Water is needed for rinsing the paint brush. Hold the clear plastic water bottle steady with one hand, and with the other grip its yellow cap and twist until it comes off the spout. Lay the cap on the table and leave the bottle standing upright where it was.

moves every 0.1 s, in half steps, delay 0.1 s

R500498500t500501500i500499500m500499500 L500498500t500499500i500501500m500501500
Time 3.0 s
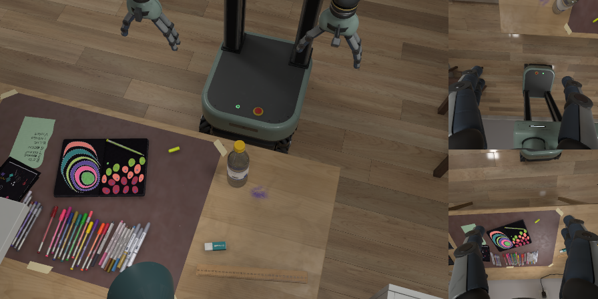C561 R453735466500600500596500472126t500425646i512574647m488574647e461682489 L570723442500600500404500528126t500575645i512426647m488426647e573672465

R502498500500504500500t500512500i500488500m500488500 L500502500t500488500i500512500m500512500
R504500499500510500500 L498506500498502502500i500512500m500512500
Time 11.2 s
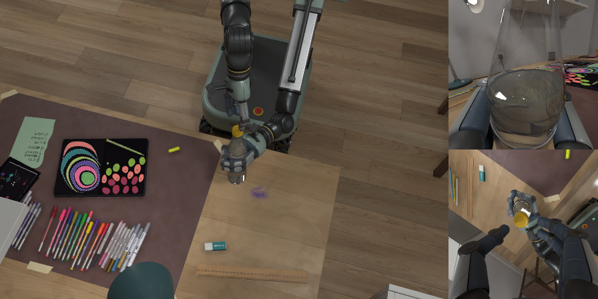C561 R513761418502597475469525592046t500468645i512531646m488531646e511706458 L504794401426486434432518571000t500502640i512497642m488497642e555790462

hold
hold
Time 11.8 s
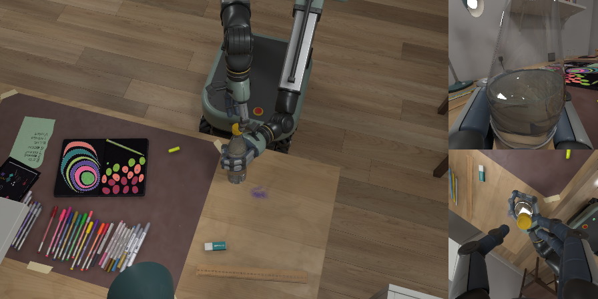C561 R513762418502597475469525592046t500468645i512531646m488531646e511706458 L504794401426485434433520571000t500502640i512497642m488497642e555791463

hold
R500500498
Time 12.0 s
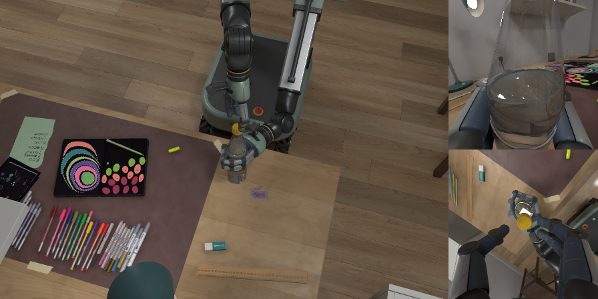C561 R513762418502597475469525592046t500468645i512531646m488531646e510706458 L504794401426485434433520571000t500502640i512497642m488497642e555791463

hold
hold
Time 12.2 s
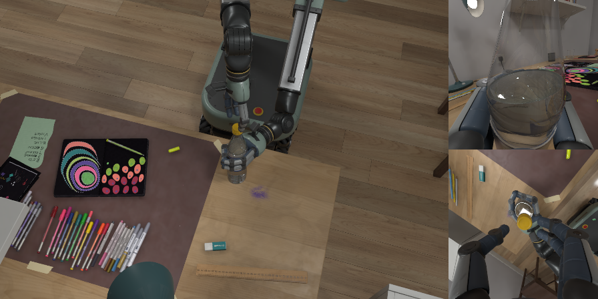C561 R513762418502597475469525592046t500468645i512531646m488531646e510706458 L504794401426485434432520571000t500502640i512497642m488497642e555791463

R500506498t500502500i500498500m500498500
R499512496t500509498i500493499m500493499
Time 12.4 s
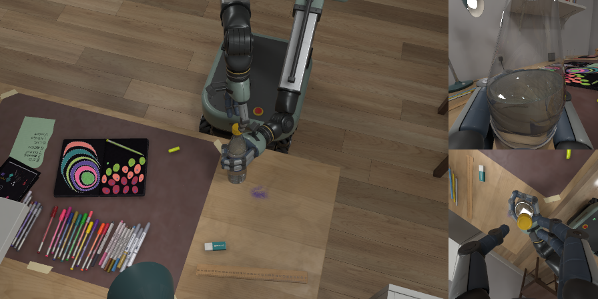C561 R513762418502597475469525592046t500468645i512531646m488531646e511706458 L504794401426485434432520571000t500502640i512497642m488497642e555791463

R499522494t500504500i500497500m500497500
R499530492t500510498i500492499m500492499
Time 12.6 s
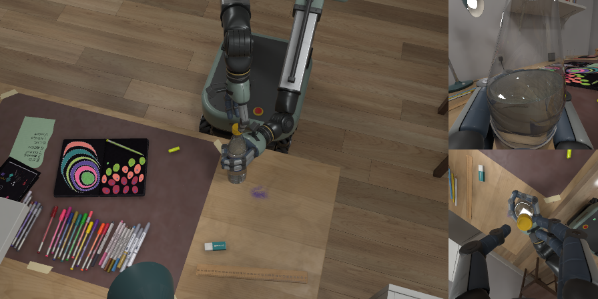C561 R513763418502597475469525592038t500473644i512527646m488527646e511707458 L504794401426485434432520571000t500502640i512497642m488497642e555791463

R499528492t500496501i500502501m500502501
R499522494
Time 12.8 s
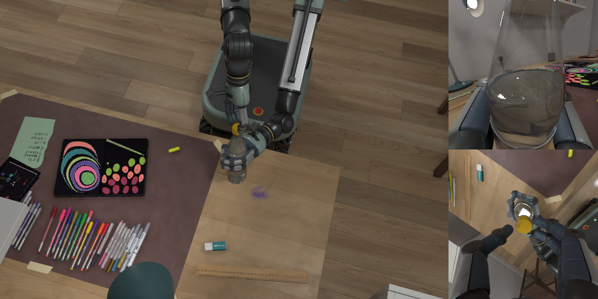C561 R513766417502597475469525592032t500476644i512525646m488525646e510709457 L504794401426485434432520571000t500502640i512497642m488497642e555791463

hold
hold
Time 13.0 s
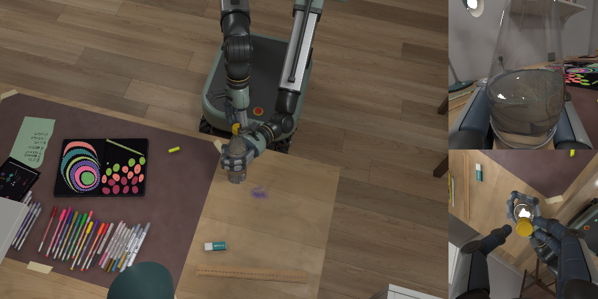C561 R513768416502597475469525592039t500471645i512527647m488527647e510711457 L504794401426485434432520571000t500502640i512497642m488497642e555791463

hold
Rt500505500i500494500m500494500
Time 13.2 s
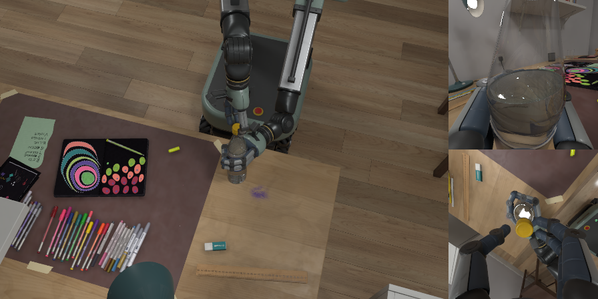C561 R513768416502597475469525592041t500470645i512528647m488528647e510711457 L504794401426485434432520571000t500502640i512497642m488497642e555791463

Rt500505500
Ri500494500m500494500
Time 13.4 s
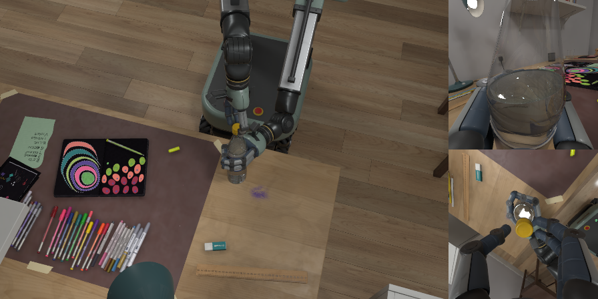C561 R513768416502597475469525592037t500472645i512526647m488526647e510711457 L504794401426485434432520571000t500502640i512497642m488497642e555791463

Rt500505500i500494500m500494500
Ri500494500m500494500
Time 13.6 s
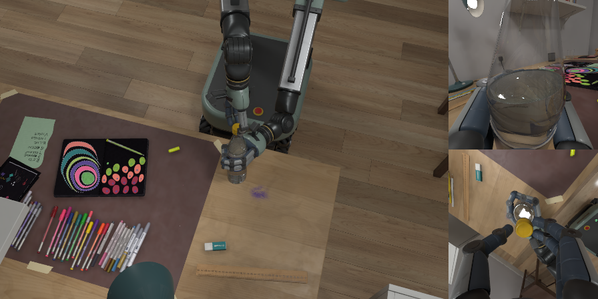C561 R513768416502597475469525592031t500475645i512522647m488523647e510711457 L504794401426485434432519571000t500502640i512497642m488497642e555791463

Rt500504500i500494499m500499499
Rt500499500i500494499m500500499
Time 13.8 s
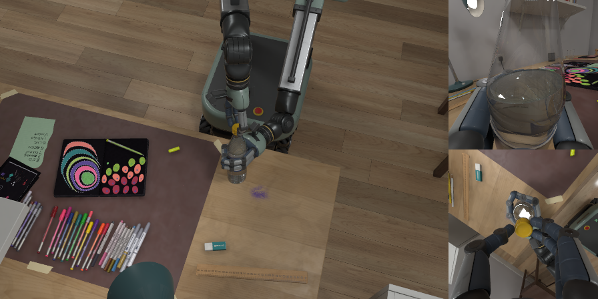C561 R513768416502597475469525592026t500477645i512519647m488521647e510711457 L504794401426485434433519571000t500502640i512497642m488497642e555791462

R500500498t500507498i500494498m500492498
Rt500521492i500484494m500481494
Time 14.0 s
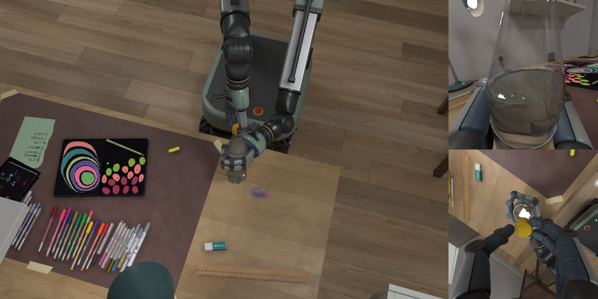C561 R513768416502597475469525592026t500477646i512518647m488521647e510711457 L504794401426485434433519571000t500502640i512497642m488497642e555791462

Rt500528487i500480491m500477491
L502510500498498502500
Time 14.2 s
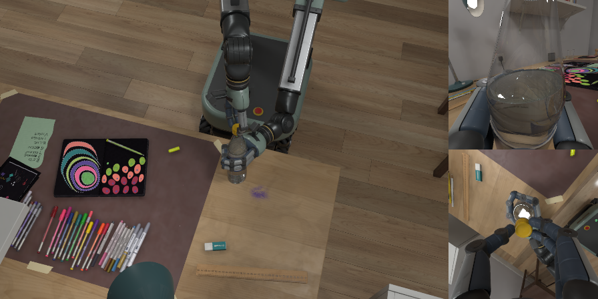C561 R513768416502597475469525592022t500479645i512517646m488519647e510711457 L504794401426485434433519571000t500502640i512497642m488497642e555791462

Rt500527487i500479491m500477491
hold
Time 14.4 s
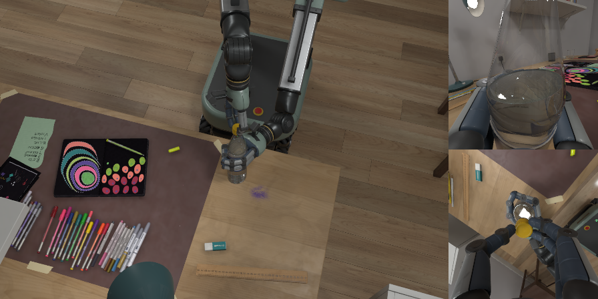C561 R513768416502597475469525592021t500480645i512517646m488519647e510712457 L504794401426485434432519571000t500502640i512497642m488497642e555791463

Rt500530485i500476490m500474489
Rt500533482i500474488m500471487
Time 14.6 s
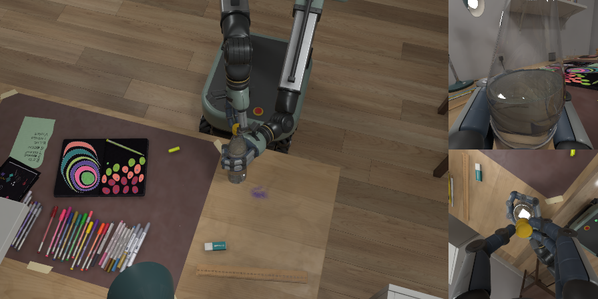C561 R513768416502597475468525592021t500480645i512517646m488519647e511712457 L505794401427485434432519571000t500502640i512497642m488497642e555791463

Rt500534481i500473487m500470486
hold
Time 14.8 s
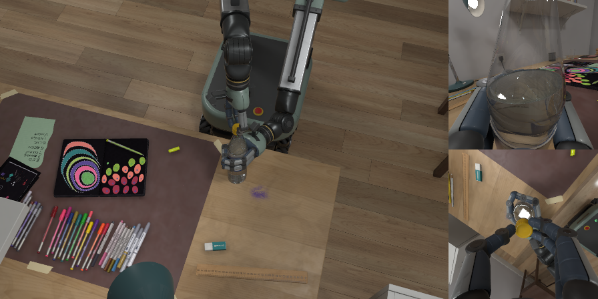C561 R513768416502597475468525592021t500480645i512516646m488519647e511712457 L505794401427485434432519571000t500502640i512497642m488497642e555791463

R500504498
R500508498m500469486
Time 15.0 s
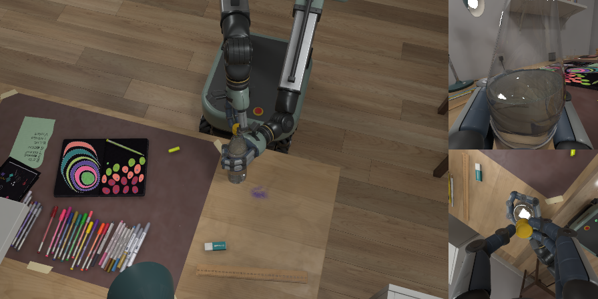C561 R513769416502597475468525592021t500480644i512516646m488519647e510712457 L505794401427485434432519571000t500502640i512497642m488497642e555791463

R501514496
R501518494502500500500
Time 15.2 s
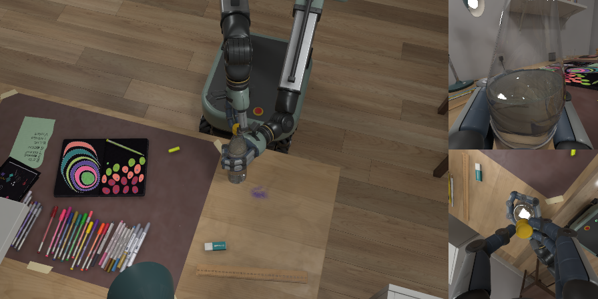C561 R513769416502597474468525592020t500480644i512516646m488519647e511712456 L505794401427485434432520571000t500502640i512497642m488497642e555791463

R499518494502490502500
R499516494501478506500
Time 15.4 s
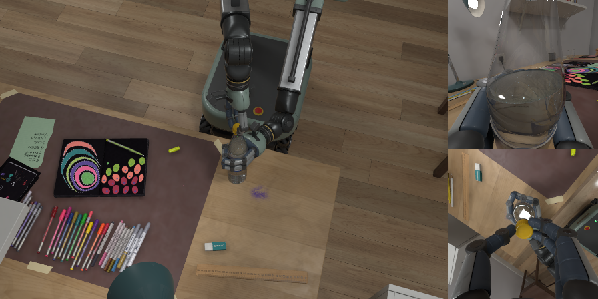C561 R513769416502597475468524592020t500480644i512516646m488519646e511712456 L505794401427485434432520571000t500502640i512497642m488497642e555791463

R499516494499470508500
R501516494499468508500
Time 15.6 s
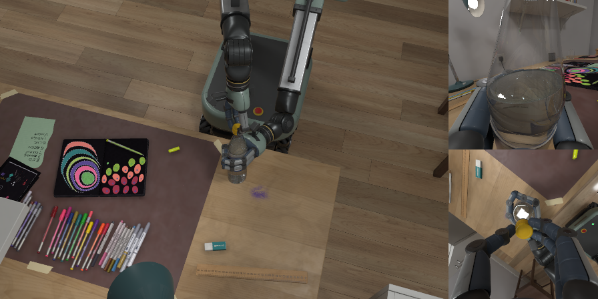C561 R513769416502597475461524589020t500480644i512516645m488519646e511712456 L505794401427485434432520571000t500502640i512497642m488497642e555791462

R501516496499468508500
R501516496499468508500
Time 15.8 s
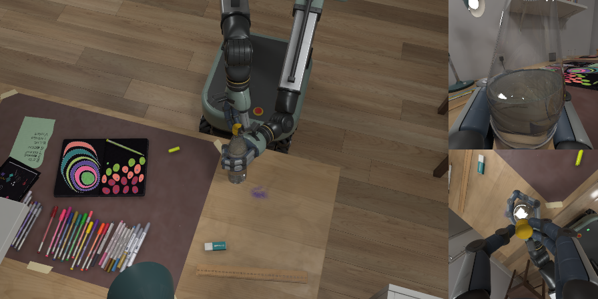C561 R513769416502597475453523585020t500480644i512516645m488519646e511712456 L505794401427485433432520570000t500502640i512497642m488497642e555791463

R499516496499470508500
R499514494501474508500
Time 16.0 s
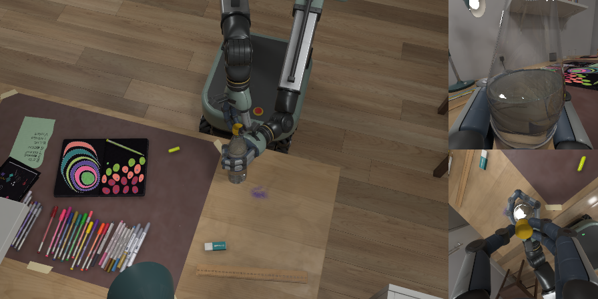C561 R513769416502597475446522581020t500480644i512516646m488519646e511712456 L505794401427485433431520570000t500502640i512497642m488497642e555791463

R499514494501480506500 Lt500487493m500514492
hold
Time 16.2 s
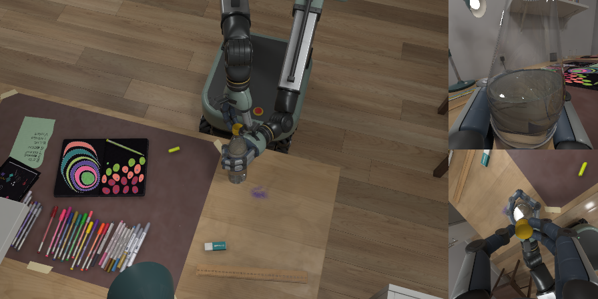C561 R513769416501597475440521578020t500480644i512516646m488519646e511712456 L505794401428485433431520570000t500502640i512497642m488497642e554791463

hold
hold
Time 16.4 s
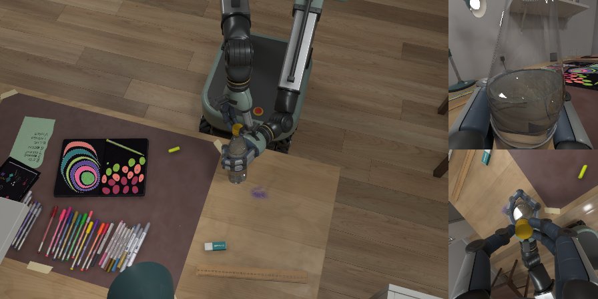C561 R513769416501597475439520576020t500480644i512516646m488519646e511712455 L505794401428485433431520570000t500502640i512497642m488497642e554791463

R501514496500488502500
R501514496499480504500
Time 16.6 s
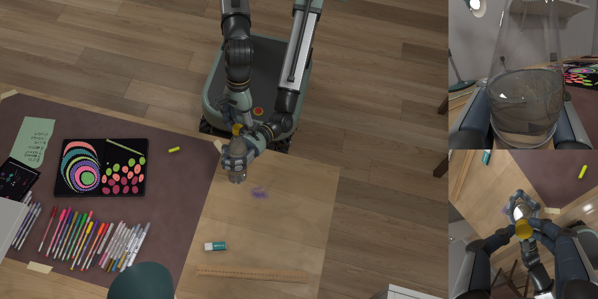C561 R513769416501597475438520576020t500480644i512516646m488519646e511712455 L505794401428485433431520570000t500502640i512497642m488497642e554791463

R499514496499474506500
R499514494499472508500
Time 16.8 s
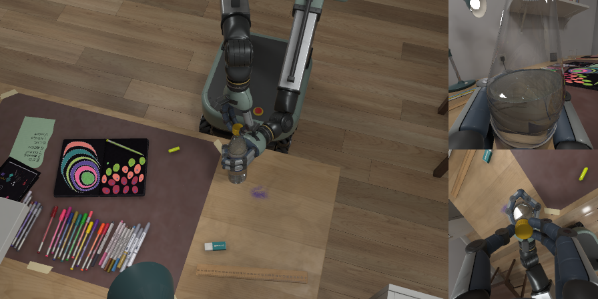C561 R513769416502597475435520573020t500480644i512516646m488519646e511712455 L505794401428484433431520570000t500502640i512497642m488497642e554791463

R499514494499470508500
R499514494499468508500
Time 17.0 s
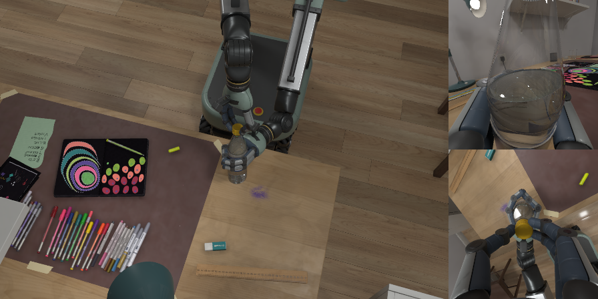C561 R513769416501597475429518568020t500480644i512516646m488519646e511712455 L505794401428485433431520570000t500502640i512497642m488497642e554791463

R499514496499468508500
R499514496499470508500
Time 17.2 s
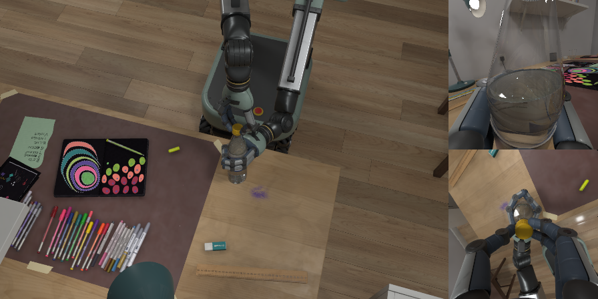C561 R513769416501597475423517562020t500480644i512516645m488519646e511712455 L505794401427485433431520570000t500502640i512497642m488497642e554791463

R501516496499478506500
hold
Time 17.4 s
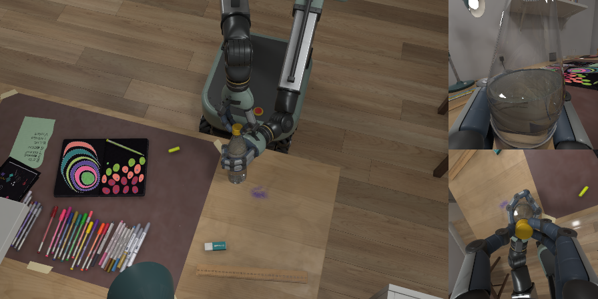C561 R513769416501597475418515555020t500480644i512515645m488519646e511712455 L505794401427485433432520570000t500502640i512497642m488497642e555791463

hold
hold
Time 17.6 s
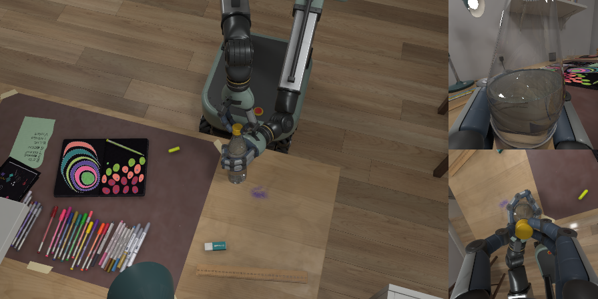C561 R513769416501597475417515553020t500480644i512515645m488519646e511712456 L505794401427485434432520571000t500502640i512497642m488497642e555791463

R499512496499480504500
R501510496501458510500
